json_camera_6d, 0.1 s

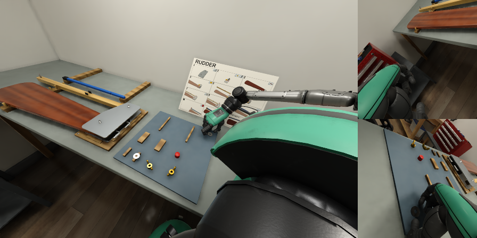R 154 73 590, -11 74 66, -92 18 -36, 20, tips 16 22 106, 17 72 107, 6 43 74, -10 40 67, -21 40 60. L -531 154 186, -9 75 66, 70 52 -49, 28, tips 16 -17 107, 16 -76 108, 6 -43 74, -10 -40 66, -22 -39 60. Base. Head -46 36. Camera 439, 9 -75 -66
{"right": {"position": [0.154, 0.073, 0.590], "rotation": [0.388, 0.643, -0.661, -0.915, 0.182, -0.360], "gripper": 0.020, "thumb": [0.016, 0.022, 0.106], "index": [0.017, 0.072, 0.107], "middle": [0.006, 0.043, 0.074], "ring": [-0.010, 0.040, 0.067], "little": [-0.021, 0.040, 0.060]}, "left": {"position": [-0.531, 0.154, 0.186], "rotation": [0.705, -0.422, 0.570, 0.703, 0.517, -0.488], "gripper": 0.028, "thumb": [0.016, -0.017, 0.107], "index": [0.016, -0.076, 0.108], "middle": [0.006, -0.043, 0.074], "ring": [-0.010, -0.040, 0.066], "little": [-0.022, -0.039, 0.060]}, "base": [0.000, 0.000, 0.000], "head": [-0.797, 0.630]}

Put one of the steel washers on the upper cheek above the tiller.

{"right": {"position": [0.154, 0.076, 0.593], "rotation": [0.388, 0.644, -0.660, -0.915, 0.183, -0.359], "gripper": 0.020, "thumb": [0.016, 0.022, 0.106], "index": [0.017, 0.072, 0.108], "middle": [0.006, 0.043, 0.074], "ring": [-0.010, 0.040, 0.066], "little": [-0.021, 0.040, 0.060]}, "left": {"position": [-0.532, 0.154, 0.186], "rotation": [0.703, -0.422, 0.572, 0.705, 0.516, -0.486], "gripper": 0.028, "thumb": [0.016, -0.017, 0.107], "index": [0.016, -0.076, 0.108], "middle": [0.006, -0.043, 0.074], "ring": [-0.010, -0.040, 0.066], "little": [-0.021, -0.039, 0.060]}, "base": [0.000, 0.000, 0.000], "head": [-0.797, 0.630]}
